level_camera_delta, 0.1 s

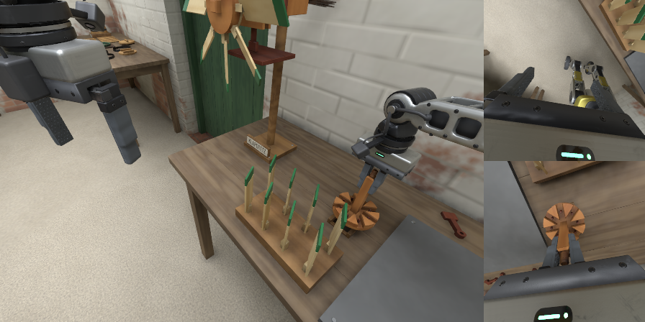R 308 382 372, 0 100 0, -59 0 81, 18. L -196 163 237, 0 100 0, 94 0 -34, 110. Base. Camera 540, 0 63 77, 100 0 0

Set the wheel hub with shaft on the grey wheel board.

R513492476500514500483 L500500500
